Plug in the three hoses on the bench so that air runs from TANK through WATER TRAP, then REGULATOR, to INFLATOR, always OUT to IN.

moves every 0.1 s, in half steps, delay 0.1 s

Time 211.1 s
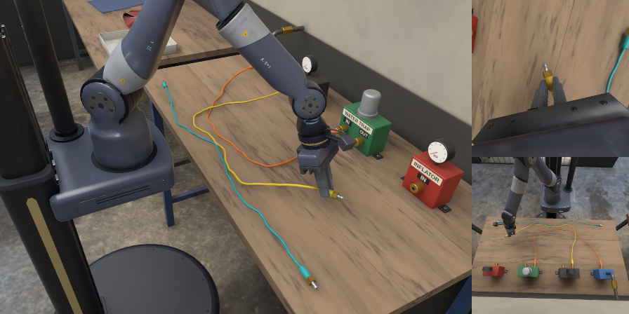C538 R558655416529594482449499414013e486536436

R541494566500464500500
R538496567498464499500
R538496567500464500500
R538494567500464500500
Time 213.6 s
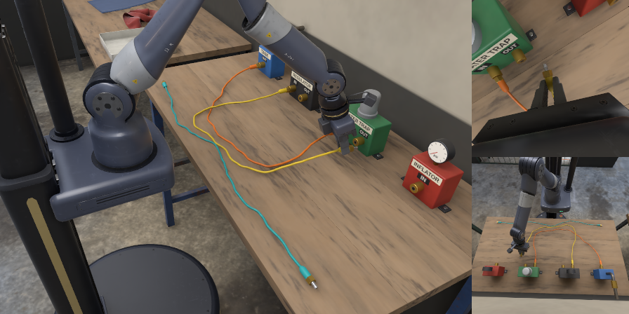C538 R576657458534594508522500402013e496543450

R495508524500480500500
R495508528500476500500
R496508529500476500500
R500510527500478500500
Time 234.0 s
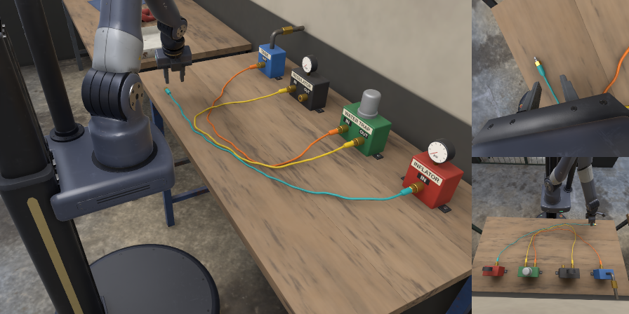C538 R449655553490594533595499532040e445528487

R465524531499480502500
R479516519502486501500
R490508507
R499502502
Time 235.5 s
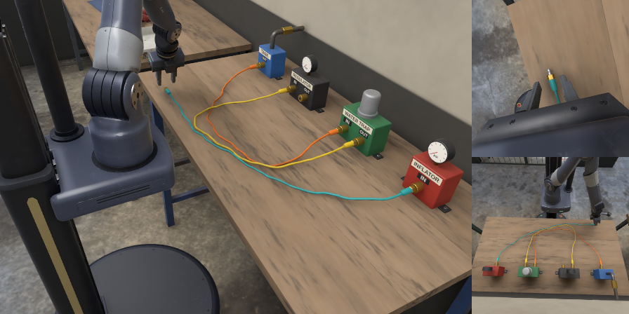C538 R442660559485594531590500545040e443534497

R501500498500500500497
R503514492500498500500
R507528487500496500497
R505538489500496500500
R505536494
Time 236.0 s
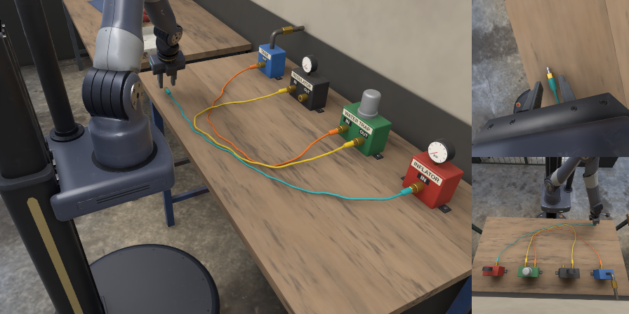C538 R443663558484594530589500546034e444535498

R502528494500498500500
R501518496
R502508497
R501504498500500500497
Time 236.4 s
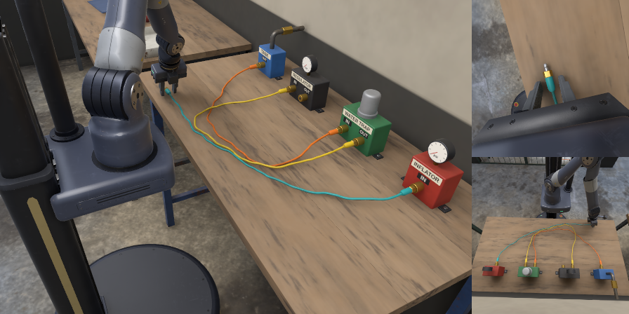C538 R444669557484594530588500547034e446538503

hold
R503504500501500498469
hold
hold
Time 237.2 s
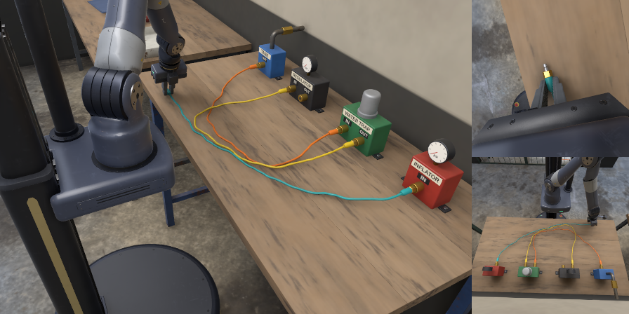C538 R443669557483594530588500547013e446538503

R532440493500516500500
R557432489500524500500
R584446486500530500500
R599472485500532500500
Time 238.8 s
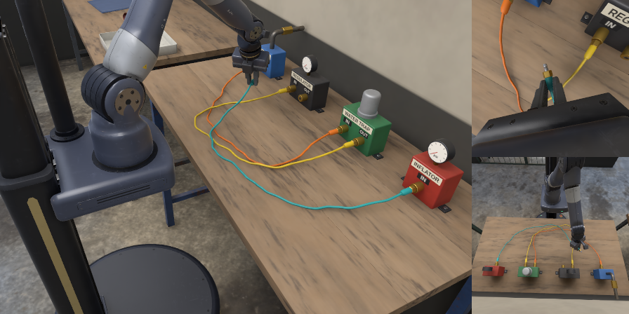C538 R521653546511594532594501466013e473537486

R567508465501526498500
R542506473501518498500
R523504482498510499500
R509500491
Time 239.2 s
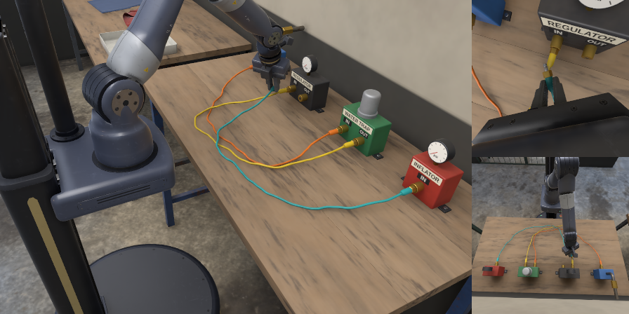C538 R536655540517594530586501448013e480540484

hold
hold
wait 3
R497498498
hold
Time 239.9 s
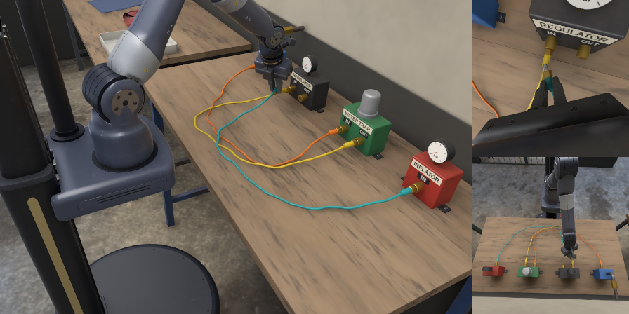C538 R537655539518594529585500447013e480540484

hold
hold
R502500494500508500500
R505502489502516501500
R509504484503522500500
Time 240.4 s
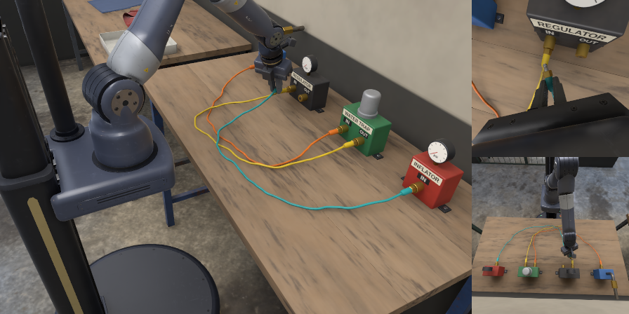C538 R538656538519594528583500444013e480540484

R512506479501528498500
R514508478500532500500
R514508478500534500500
R514506478500534500500
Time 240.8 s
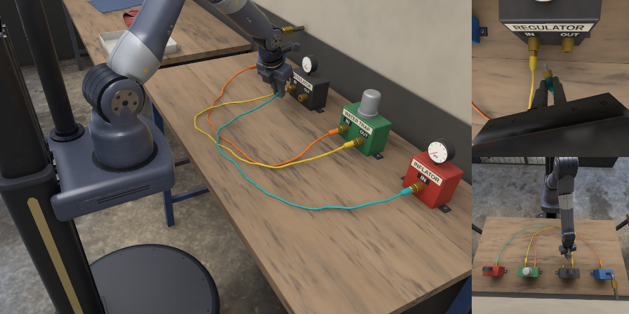C538 R540657534525594524569500428013e481541484

R514506478500532500500
R514508481500528500500
R514508483500524500500
R517510493500518500500
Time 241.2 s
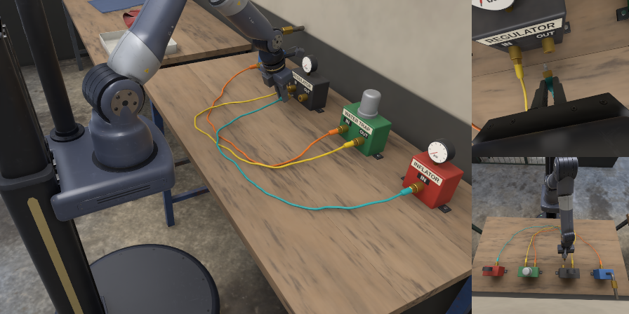C538 R544659530530594518551500414013e482541484

R520512500500512500500
R516508502
R512502504
R511498505501500498500
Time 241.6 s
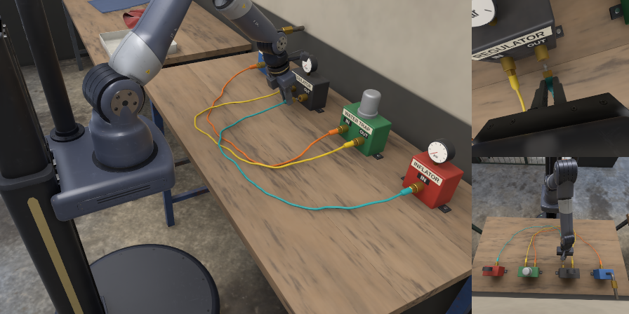C538 R548662530531594515544500410013e484544486

R511498505
R514498505
R515498506
R519498508
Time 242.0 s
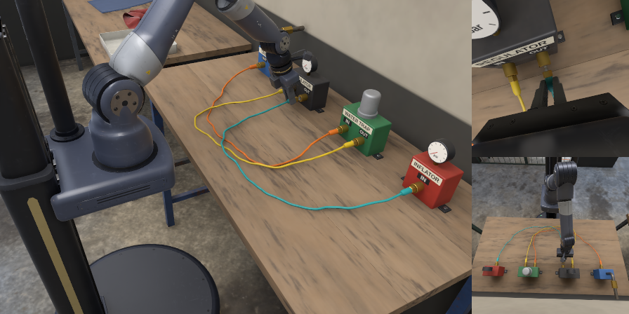C538 R550662532531594515544500410013e485546487

R522498511
R525498510502500497500
R531498515504500495500
R533498516505500494500
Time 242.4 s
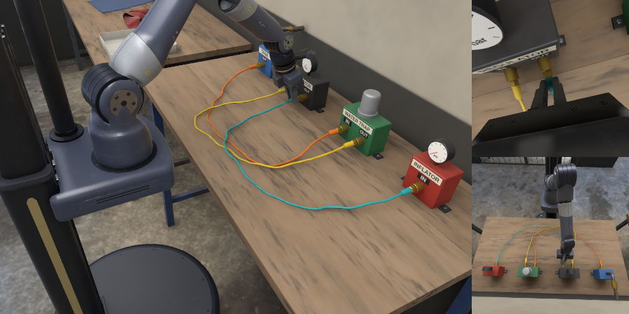C538 R552662533530594515544500410013e487547487

R539498518
R536496519504500491500
R533496516
R519496508506500492500
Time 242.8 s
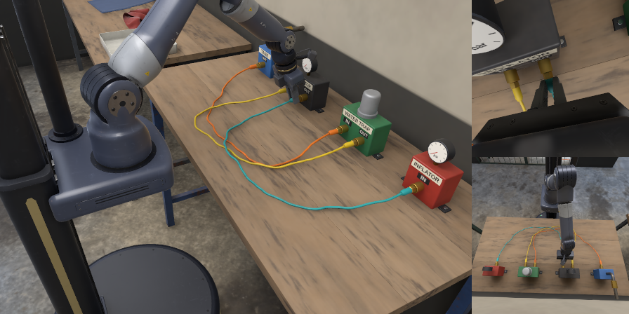C538 R553662533529595514544500410013e488549488

R503498502505500494500
R497498498
R495496496502500497500
R495496496
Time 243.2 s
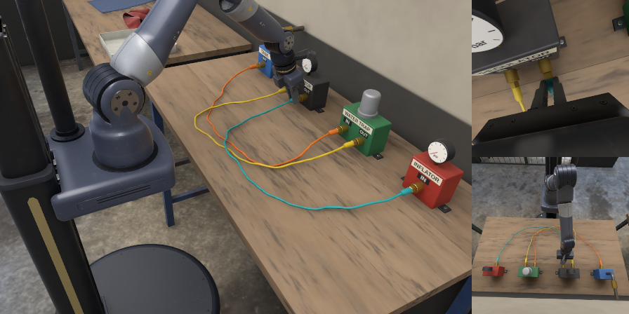C538 R553662533531594515545500410013e487547487

hold
hold
R497498498 B500500500
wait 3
R498498499
hold
hold
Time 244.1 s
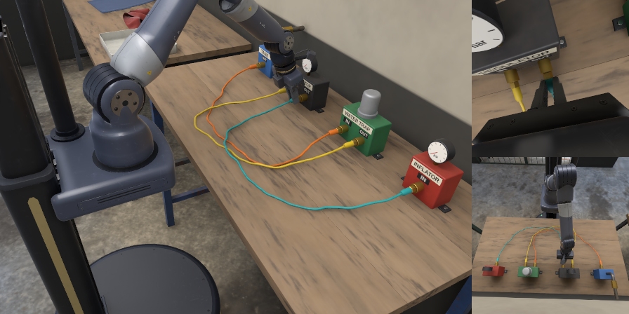C538 R553662533531594516544500410013e487547487

hold
R498498499500500500513
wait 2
R500498497
R498494496500500500510
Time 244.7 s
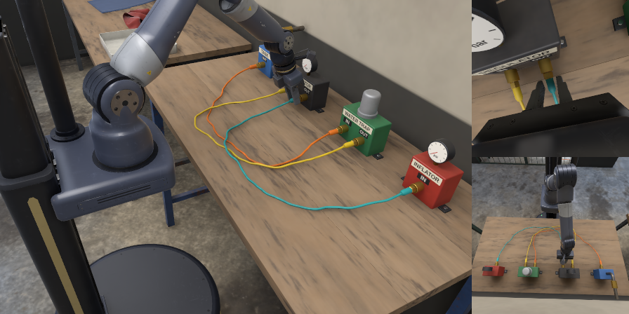C538 R553662533531594515544500410026e487547487

R489476492
R477452488500500500514
R469430485499500502500
R462418480498500506511
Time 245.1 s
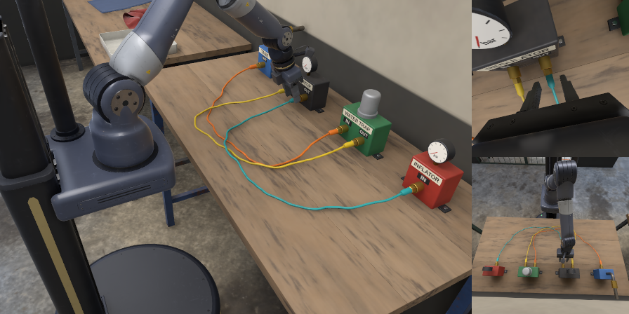C538 R550657532531594515544500410045e484543485

R459412478495500511500
R456412476493500513507
R455414477493500513500
R456414476492500514505
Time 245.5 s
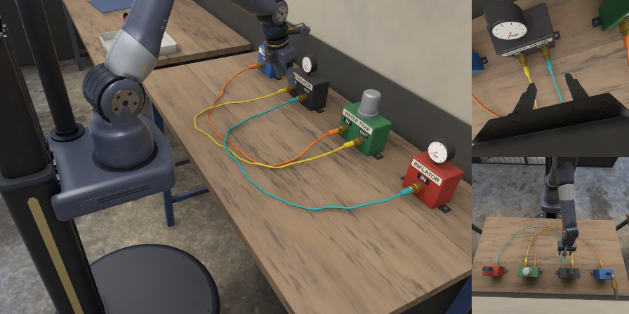C538 R542639528525596512544500410063e473533478

R464426479493500513500
R468438482495500511500
R477456488497500508500
R484470491498500506500
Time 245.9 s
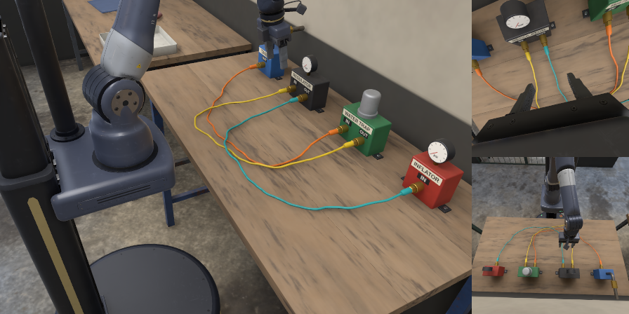C538 R534623524516598508545500411068e465527472

R492486494
R498494496499500502503
hold
hold
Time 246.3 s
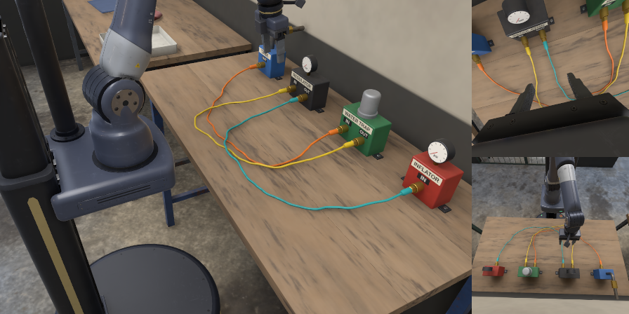C538 R531619523514599507545500411071e463526470

hold
hold
hold
hold
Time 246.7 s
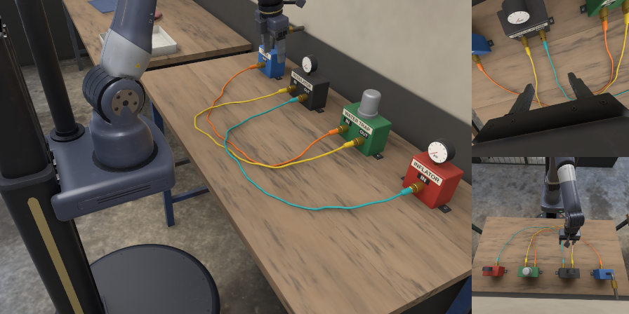C538 R532619523513599507545500411071e463526470

hold
hold
hold
hold
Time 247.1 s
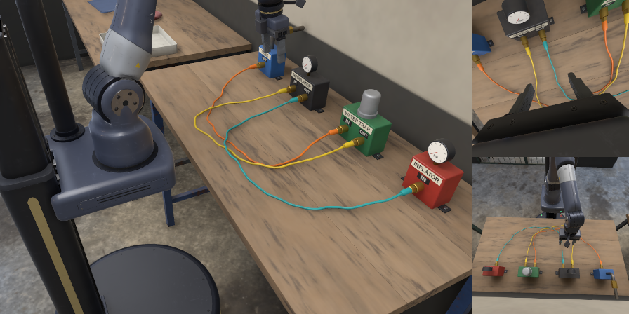C538 R532619523513599507545500411071e463526470

done
